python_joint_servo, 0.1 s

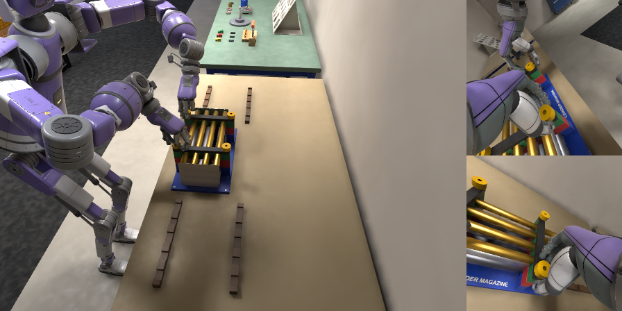R joints 104 38 -95 125 41 -95 105, 462 -90 140, 0 0 -100, 96 -29 0, 42, tips 15 18 124, 23 75 125, 6 75 126, -10 40 66. L joints 118 47 -110 102 119 -45 -52, 460 89 141, 0 0 -100, 1 100 0, 27, tips 15 -25 124, 24 -67 126, 6 -67 125, -10 -40 66. Torso joints 449. Base. Camera 718 -817 784, -7 73 -68, 100 9 0
right.servo_j([1.814, 0.656, -1.663, 2.180, 0.719, -1.659, 1.831])
right.gripper.move(0.042)
right.move_thumb(0.015, 0.018, 0.124)
right.move_index(0.023, 0.075, 0.125)
right.move_middle(0.006, 0.075, 0.126)
right.move_ring(-0.010, 0.040, 0.066)
left.servo_j([2.056, 0.820, -1.914, 1.780, 2.069, -0.791, -0.899])
left.gripper.move(0.027)
left.move_thumb(0.015, -0.025, 0.124)
left.move_index(0.024, -0.067, 0.126)
left.move_middle(0.006, -0.067, 0.125)
left.move_ring(-0.010, -0.040, 0.066)
torso.move(0.449)
base.move(0.000, 0.000, 0.000)

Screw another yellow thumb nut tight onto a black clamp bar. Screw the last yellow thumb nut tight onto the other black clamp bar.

right.servo_j([1.814, 0.655, -1.664, 2.179, 0.719, -1.659, 1.831])
right.gripper.move(0.043)
right.move_index(0.023, 0.076, 0.126)
right.move_middle(0.006, 0.076, 0.126)
left.servo_j([2.056, 0.819, -1.914, 1.780, 2.068, -0.791, -0.899])
left.gripper.move(0.010)
left.move_thumb(0.015, -0.029, 0.124)
left.move_index(0.024, -0.065, 0.126)
left.move_middle(0.007, -0.061, 0.125)
left.move_ring(-0.010, -0.040, 0.065)
